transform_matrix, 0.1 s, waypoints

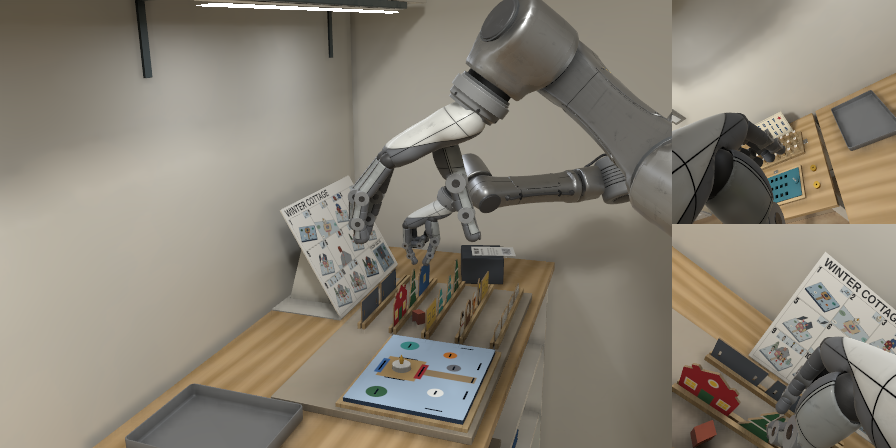R 598 -514 952, 1 0 -100, 96 -28 1, 2, tips 16 38 134, 17 64 135, 7 47 79, -11 43 70. L 589 250 1249, 0 0 -100, -100 0 0, 104, tips 9 10 133, 25 -112 135, 6 -113 135, -11 -113 131. Base. Camera 575 996 1465, 14 -95 -27, -99 -13 -3
right matrix: 0.275 0.961 0.011 0.598 0.961 -0.275 -0.002 -0.514 0.001 0.011 -1.000 0.952; gripper: 0.002; thumb: 0.016 0.038 0.134; index: 0.017 0.064 0.135; middle: 0.007 0.047 0.079; ring: -0.011 0.043 0.070
left matrix: 0.000 -1.000 -0.002 0.589 -1.000 0.000 0.000 0.250 0.000 0.002 -1.000 1.249; gripper: 0.104; thumb: 0.009 0.010 0.133; index: 0.025 -0.112 0.135; middle: 0.006 -0.113 0.135; ring: -0.011 -0.113 0.131
base: 0.000 0.000 0.000

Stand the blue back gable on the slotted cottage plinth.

right matrix: 0.280 0.960 -0.024 0.592 0.960 -0.279 0.014 -0.571 0.007 -0.027 -1.000 0.955; gripper: 0.005; thumb: 0.015 0.035 0.134; index: 0.016 0.066 0.135; middle: 0.007 0.047 0.080
left matrix: -0.001 -1.000 0.000 0.589 -1.000 0.001 0.000 0.251 0.000 0.000 -1.000 1.249
base: 0.000 0.001 0.000
